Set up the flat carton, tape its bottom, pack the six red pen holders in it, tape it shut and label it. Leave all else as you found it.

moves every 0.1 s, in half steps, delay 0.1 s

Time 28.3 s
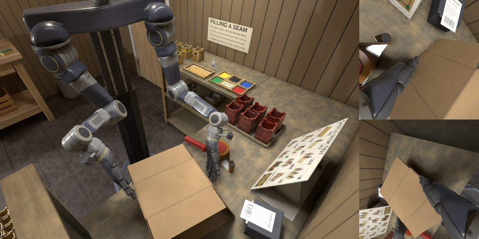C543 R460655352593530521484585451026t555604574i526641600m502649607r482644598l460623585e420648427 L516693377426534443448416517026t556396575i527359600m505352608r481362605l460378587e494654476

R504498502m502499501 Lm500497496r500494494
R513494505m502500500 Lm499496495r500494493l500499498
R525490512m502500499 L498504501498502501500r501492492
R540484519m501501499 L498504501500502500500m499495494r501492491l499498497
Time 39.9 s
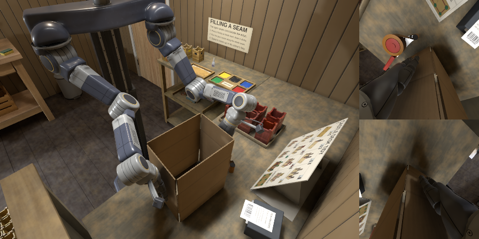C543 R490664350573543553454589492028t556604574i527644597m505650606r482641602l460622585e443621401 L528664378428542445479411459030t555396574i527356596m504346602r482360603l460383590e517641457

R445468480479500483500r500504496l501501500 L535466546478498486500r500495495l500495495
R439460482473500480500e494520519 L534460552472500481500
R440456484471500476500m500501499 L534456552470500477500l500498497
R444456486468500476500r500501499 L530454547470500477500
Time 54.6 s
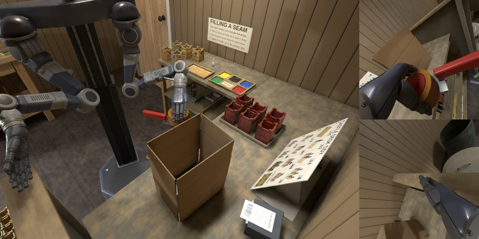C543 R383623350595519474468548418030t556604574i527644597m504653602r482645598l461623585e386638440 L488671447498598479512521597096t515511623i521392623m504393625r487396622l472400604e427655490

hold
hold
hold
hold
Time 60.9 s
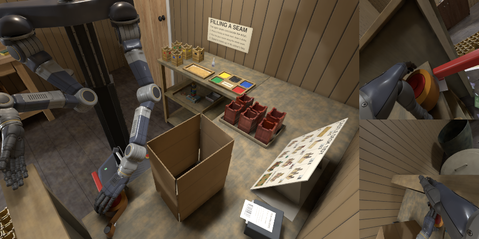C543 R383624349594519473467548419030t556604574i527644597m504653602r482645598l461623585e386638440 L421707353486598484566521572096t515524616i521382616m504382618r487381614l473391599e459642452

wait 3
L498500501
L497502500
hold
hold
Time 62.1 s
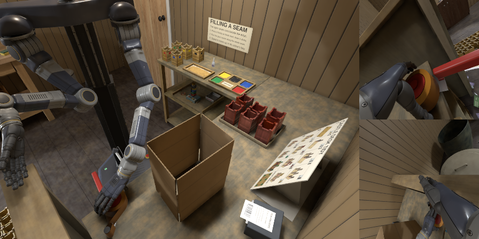C543 R383624349594519473467548419030t556604574i527644597m504653602r482645598l461623585e386638440 L420707353486598485566521572096t515524616i521382616m504382618r487381614l473391599e459642451

L500472503
L500462503
L500452503l499497497
L500436503
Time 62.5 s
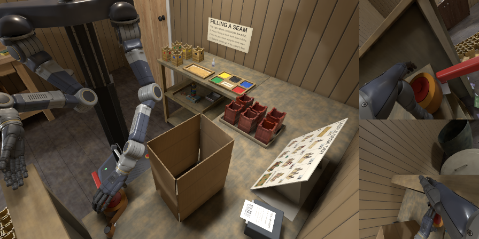C543 R383624349594519473467548419030t556604574i527644597m504653602r482645598l461623585e386638440 L420699353486598485566521572096t515524616i521382616m504382618r487381614l473391599e461642453

L498422501
L498412501
L500408503
L500420503e522484490
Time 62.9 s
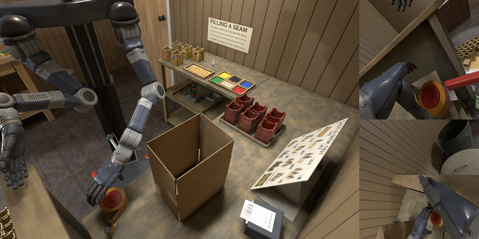C543 R383624349594519473467548419030t556604574i527644597m504653602r482645598l461623585e386638440 L420681353486598484566521572096t515524616i521382616m504382618r487381614l473391599e465641453

L500440503
L498464501
hold
hold
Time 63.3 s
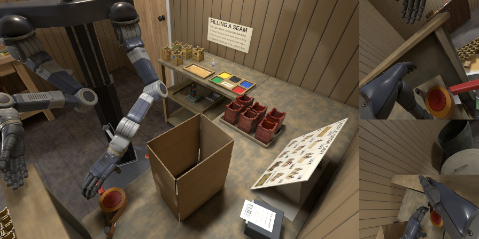C543 R383624349594519473467548419030t556604574i527644597m504653602r482645598l461623585e386639440 L420672353486598485566521572096t515524616i521382616m504382618r487381614l473391599e468639452

L500498503
L500498503
Rt504497502i499498503m500499501
Rt519479513i497489511m500492507r501498503l500499501
Rt520450532i496476521m500477517r502488511l502496505
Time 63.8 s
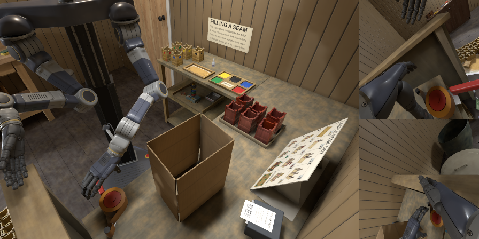C543 R383623349594519473467548419032t561600577i526641600m504651604r482644598l461623585e386638440 L420672353486598485566521572096t515524616i521382616m504382618r487381614l473391599e468639452

Rt497422544i495469522m499466519r504481516l506490511
Rt453408539i497478514m499468514r504473518l509487513 Ll499497497
Rt442428521i498484508m500475508r503474513l508488511
Rt460459504i499492503m500486503l505493506
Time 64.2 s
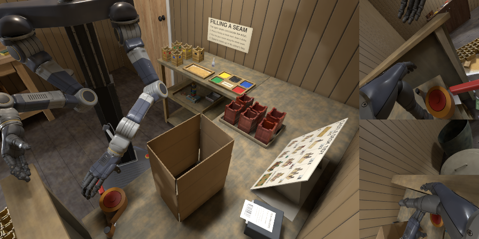C543 R383624349594519473467548419092t537505626i522611622m504614624r487617618l469610598e386639440 L420672353486598485566521572096t515524616i521382616m504382618r487381614l473390598e468639452

Rt480482497r501490503l503495503
Rt491493498i500498501l502496503
Rt494497499
hold
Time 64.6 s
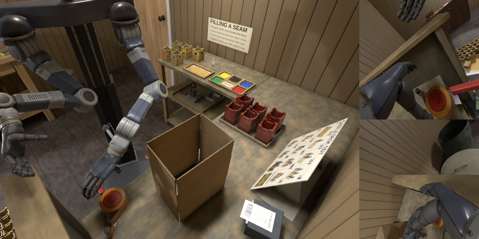C543 R383624349594519473467548419096t516488623i521607624m504607625r487607621l472605602e386639440 L420672353486598485566521572096t515524616i521382616m504382618r487381614l473390598e468639452

R501498502
R506494501497498500500
R515488497496492501500
R525480490493488500500
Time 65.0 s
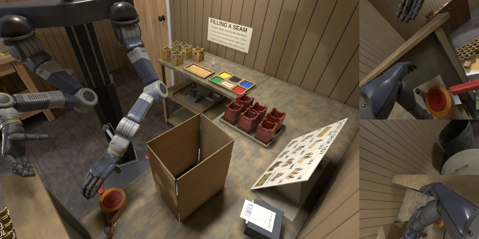C543 R385622349595519475469546417096t515488623i521606624m504607625r487607621l472604602e386638439 L420672353486598485566521572096t515524616i521382616m504382618r487381614l473390598e468639452

R537470486488484501500e497494478
R546462485486480500500e494494475
R552456483484476501500e496490466
R556450483481474504500e494488460
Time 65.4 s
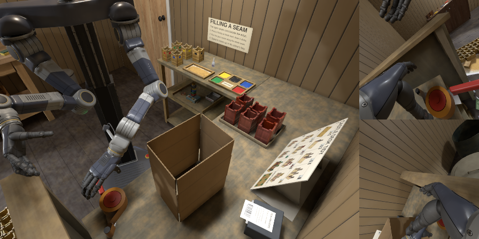C543 R395615346598518488482538409096t515488623i521606624m504607625r487607621l472604602e385636433 L420672353486598485566521572096t515524616i521382616m504382618r487381614l473390598e468639452

R560446485477470506500e492486457
R561444486474468508500e487484453 Ll499497497
R561444489474468511500e484484450
R560448492473468514500e479482446
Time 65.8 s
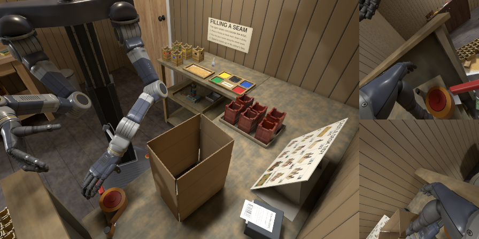C543 R409603343597524508503520402096t515488623i521606624m504607625r487607621l472604602e383633423 L420673353486598485566521572096t515524616i521382616m504382618r487381614l473390598e468639452

R557454494472466519500e474480445
R549464497473468521500e467478442
R542476497476468524500e464478445
R534490496478470528500e459476445
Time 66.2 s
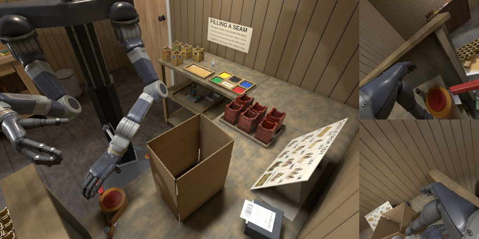C543 R420596342587543525527502404096t515488623i521606624m504607625r487607621l472604602e376628411 L420673353486598485566521572096t515524616i521382616m504382618r487381614l473390598e468639452

R524500493479474529500e454476449
R513514491483476531500e451476451
R502524489486478532500e451476454
R490532485489482532500e450476460
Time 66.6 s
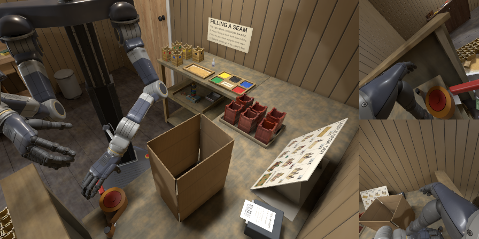C543 R423600340568565533545498411096t515488623i521606624m504607625r487607621l472604602e366623400 L420673353486598485566521572096t515524616i521382616m504382618r487381614l473390598e468639452

R481536484492484530500e449476465
R474538484495486528500e452476470
R469540483497490527500e458478475
R467538484500494524500e462480480
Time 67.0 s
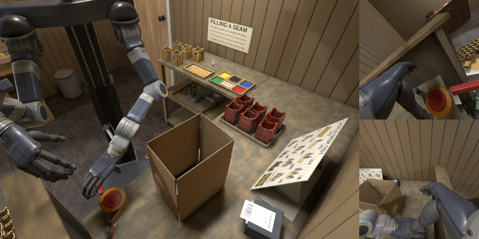C543 R417609336548580536554506416096t515488623i521606624m504607625r487607621l472604602e355618393 L420672353486598485566521572096t515524616i521382616m504382618r487381614l473390598e468639452

R468532486499496520500e466482482
R470526489499496516500e474486487
R477518494501496512500e481488491 Ll500497497
R486510498500498507500e490490492
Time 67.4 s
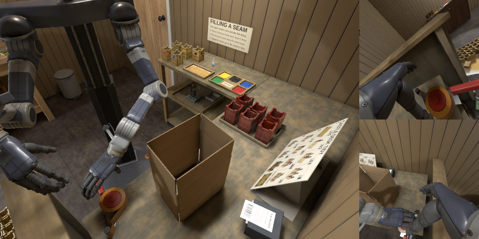C543 R410616333536585538555513418096t515488623i521606624m504607625r487607621l472604602e349616390 L420673353486598485566521572096t515524616i521382616m504382618r487381614l473389598e468639452

R493504500500500503500
hold
hold
hold
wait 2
